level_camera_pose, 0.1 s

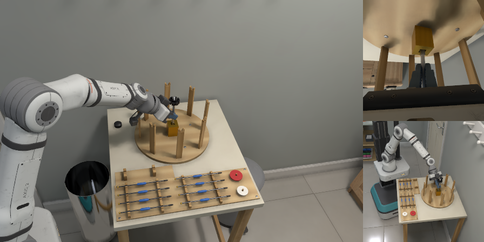R 18 777 852, 59 70 40, -56 0 83, 8. Camera 880, 4 69 73, 100 -6 0
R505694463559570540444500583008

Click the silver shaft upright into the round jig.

R504694463559571540444500583000
